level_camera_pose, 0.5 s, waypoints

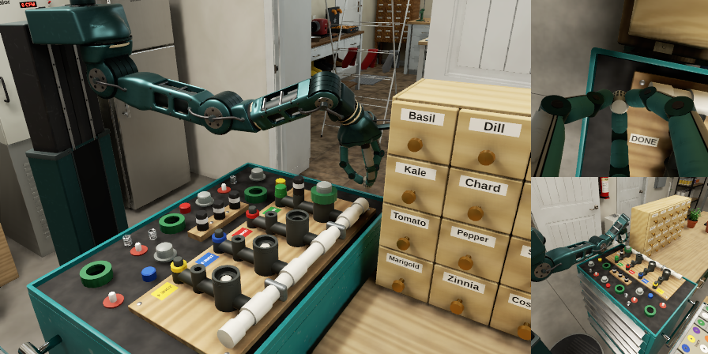R 223 438 911, 22 97 -7, -80 14 -58, 16, tips 0 -17 151, 14 8 151, -14 8 152. Base. Camera 504, -2 42 91, 100 4 0
R556610478522597493420514442016t500500500i500500500m500500500 B500500500

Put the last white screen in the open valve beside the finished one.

R537596462521597492419513442001t500511495i485492491m515492491
